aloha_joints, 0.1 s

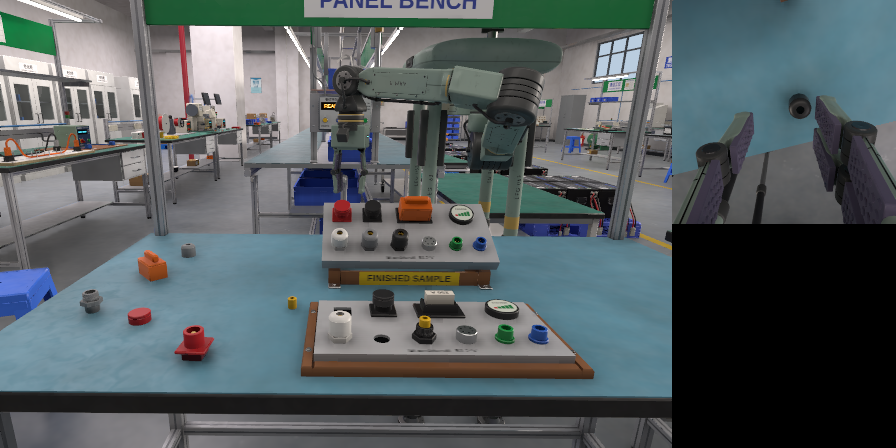R joints 8 110 77 111 67 94 -105, 392 -403 160, 1 0 -100, -29 -96 0, 46. Torso joints 597. Base. Camera 1425 -447 336, -97 1 -26, 1 100 1
[0.144, 1.923, 1.352, 1.932, 1.168, 1.645, -1.834, 0.38, 0.597, 0.000, 0.000, 0.000]

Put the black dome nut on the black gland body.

[0.199, 1.904, 1.439, 1.990, 1.217, 1.548, -2.061, 0.38, 0.597, 0.000, 0.000, 0.000]
